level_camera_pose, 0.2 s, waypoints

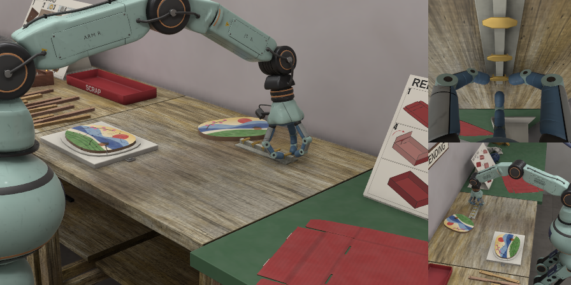R 204 643 1619, 17 97 -17, 96 -12 24, 34, tips 0 -27 132, 21 13 133, -21 12 132. Base. Camera 660, 0 35 94, 100 -1 0
R551661655517597483596488524034t500500500i500500500m500500500 B500500500

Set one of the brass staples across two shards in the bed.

R551661655517597483596488524017t500503499i496497498m503499499
